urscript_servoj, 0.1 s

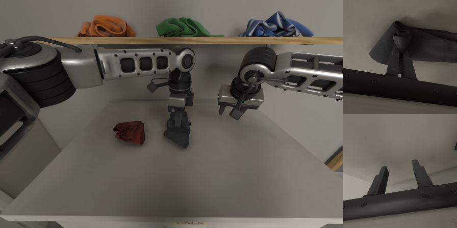R joints 108 48 -96 108 -105 86 -104, 513 -216 884, 48 -13 -87, 27 96 0, 49. L joints 108 3 -100 67 110 -89 140, 485 -25 859, -1 1 -100, 98 -22 -1, 6. Torso joints 223. Base. Head 0 32. Camera 129 0 1118, 85 0 -53, 0 -100 0
servoj([1.8915, 0.8309, -1.6746, 1.8926, -1.8311, 1.5030, -1.8105]) # right
rq_move(141) # right
servoj([1.8858, 0.0577, -1.7468, 1.1726, 1.9232, -1.5607, 2.4375]) # left
rq_move(240) # left
set_torso([0.223])
set_base([0.000, 0.000, 0.0000])
set_head([-0.0014, 0.5597])

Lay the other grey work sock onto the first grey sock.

servoj([1.8694, 0.0286, -1.7592, 1.1151, 1.9114, -1.5498, 2.4866]) # left
rq_move(245) # left
